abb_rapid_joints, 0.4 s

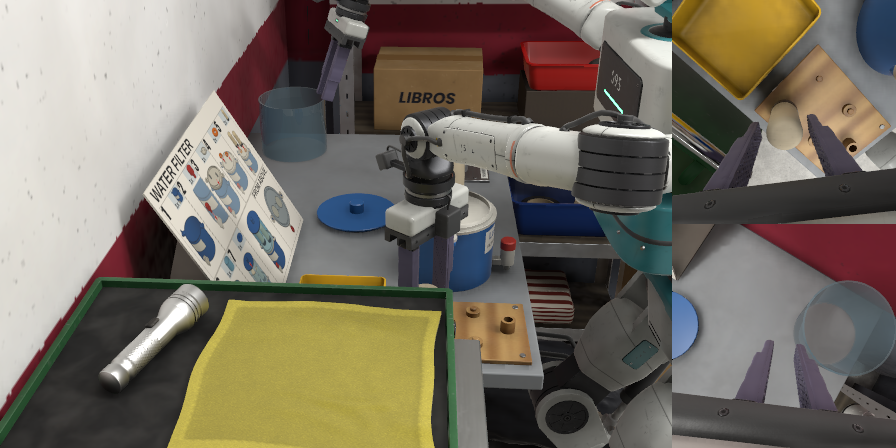R joints 116 56 -121 60 -67 71 -19, 605 -485 944, 32 10 -94, 30 -95 0, 28. L joints 110 43 -113 106 102 -78 17, 444 199 865, 0 0 -100, -67 -74 0, 62. Torso joints 282. Base. Camera 539 1204 1535, 3 -88 -47, -100 -2 -3
T_ROB_R: MoveAbsJ [116.4,56.3,-120.7,59.8,-67.3,71.4,-18.9], vmax, fine, tool0;
T_ROB_R: g_MoveTo 28.0;
T_ROB_L: MoveAbsJ [110.4,43.3,-112.7,106.5,101.9,-78.1,16.8], vmax, fine, tool0;
T_ROB_L: g_MoveTo 62.0;
Set_torso [282.3];
Set_base [0.0,0.0,0.0];

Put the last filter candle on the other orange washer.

T_ROB_L: MoveAbsJ [110.2,43.4,-112.7,106.6,101.6,-77.9,16.8], vmax, fine, tool0;
T_ROB_L: g_MoveTo 38.0;
Set_base [-0.1,0.0,0.0];
